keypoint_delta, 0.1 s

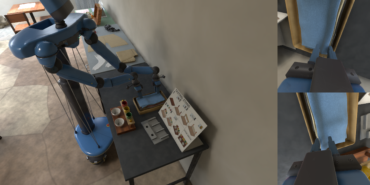R -20 1116 1147, 24 95 -20, 33 -27 -91, 30. L 147 1116 1208, 9 96 -26, -32 27 91, 29. Base. Camera 2015, -2 68 73, 100 3 0

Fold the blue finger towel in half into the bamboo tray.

R499487501501500502501501502 L500487501499500501499501501 B500500500
